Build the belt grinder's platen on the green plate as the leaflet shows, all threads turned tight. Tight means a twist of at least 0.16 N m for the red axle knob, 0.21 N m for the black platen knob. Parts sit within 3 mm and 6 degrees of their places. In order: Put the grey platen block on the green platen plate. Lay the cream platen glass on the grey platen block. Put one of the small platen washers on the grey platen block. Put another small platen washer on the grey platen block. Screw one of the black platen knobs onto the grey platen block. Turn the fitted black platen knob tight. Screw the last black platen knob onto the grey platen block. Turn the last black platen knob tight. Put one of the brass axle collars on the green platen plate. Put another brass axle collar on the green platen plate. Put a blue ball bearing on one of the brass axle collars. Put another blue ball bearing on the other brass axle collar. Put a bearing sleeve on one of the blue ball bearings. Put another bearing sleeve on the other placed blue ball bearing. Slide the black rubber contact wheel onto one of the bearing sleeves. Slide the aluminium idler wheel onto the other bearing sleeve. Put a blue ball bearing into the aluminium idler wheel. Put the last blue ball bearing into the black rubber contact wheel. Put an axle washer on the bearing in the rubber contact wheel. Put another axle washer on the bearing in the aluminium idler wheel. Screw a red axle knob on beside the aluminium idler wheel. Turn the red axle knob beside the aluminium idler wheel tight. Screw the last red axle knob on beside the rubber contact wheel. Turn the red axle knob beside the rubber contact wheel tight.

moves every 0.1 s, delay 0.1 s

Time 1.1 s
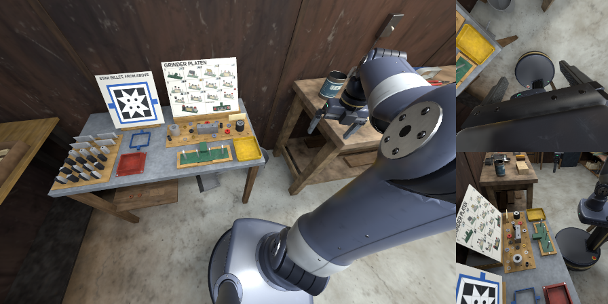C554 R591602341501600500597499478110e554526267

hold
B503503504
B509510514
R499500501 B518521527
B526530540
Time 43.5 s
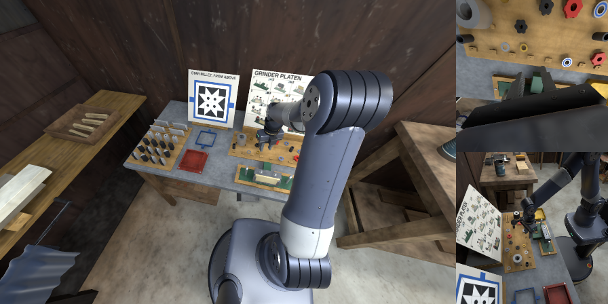C554 R548655368501600500596500527035e546541304

R491511543501486500500
R493507531501490500500
R497503517501494501500
R499501507
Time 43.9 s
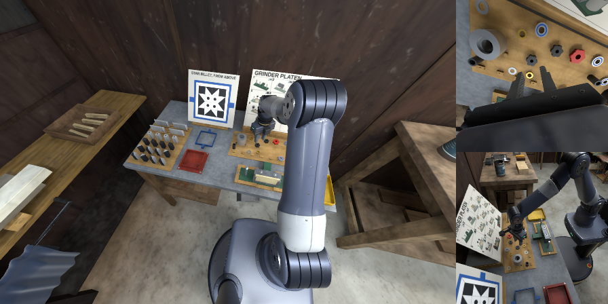C554 R545658382501600499591500542035e545549313

R500500502
hold
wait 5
R501499498
hold
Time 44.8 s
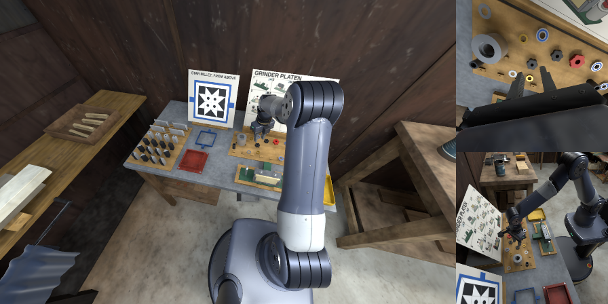C554 R544659384500600500590500543035e545551315

hold
R500499499
hold
R500500499
R500506499
R500514499500499500500
R500522500
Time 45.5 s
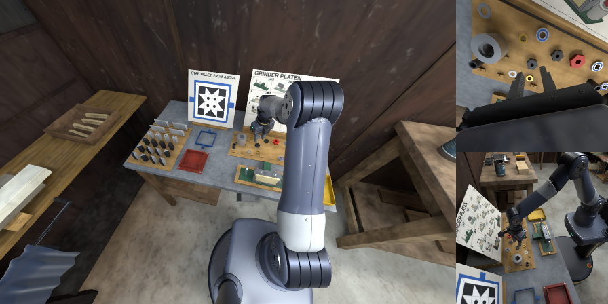C554 R544661384500600500590500543035e545552316

R501527500
R501522499
R500513499
R500506499
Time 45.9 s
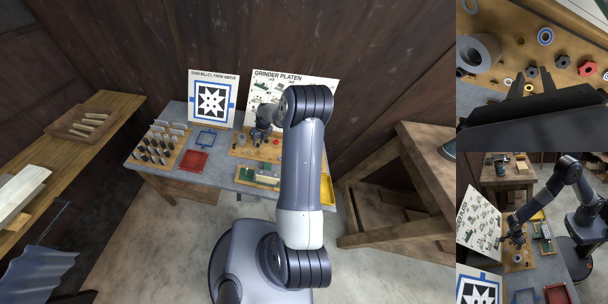C554 R544671384500600500590500543035e545557320

R500502499500500500486
R501500499
hold
hold
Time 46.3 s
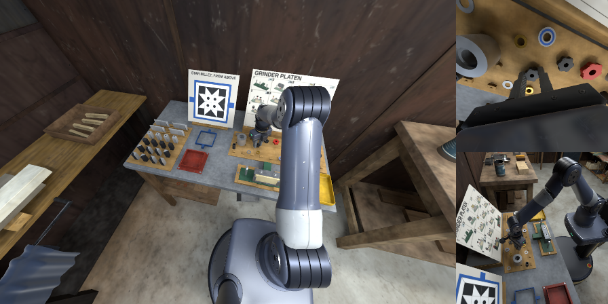C554 R544672384500600500590500543026e545557320

R500498499
R500491498501499500492
R500484495501496500500
R499479485500488500500
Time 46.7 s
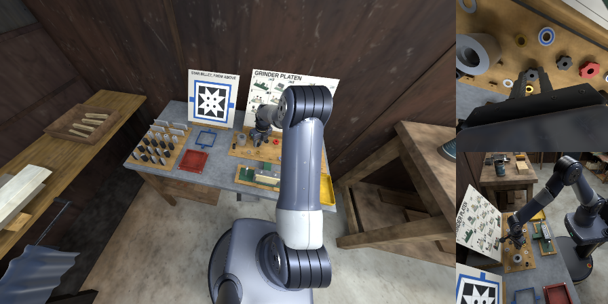C554 R544670383500600501589500545026e545556319

R499478474500478500500
R498477464500469500500
R497477457499463500500
R497478455499461500500
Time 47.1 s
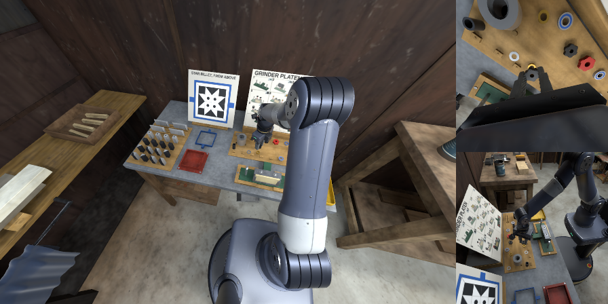C554 R543659369500600500561500579026e544543306

R497478455500461500500
R497478455500461500500
R498479456500461500500
R498478456499460500500
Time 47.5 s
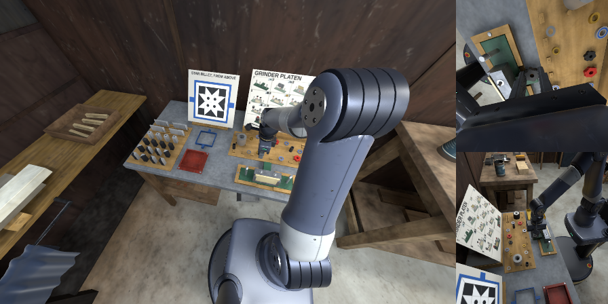C554 R542650349500600501505499600026e544532288

R497479458499463500500
R498484466500470500500
R499488475500478500500
R499493485499487500500
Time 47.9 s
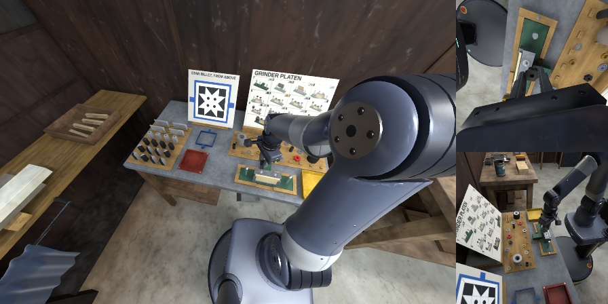C554 R541643335500600501462499593026e544527275

R500497493499495500500
R501499498500498500500
hold
hold
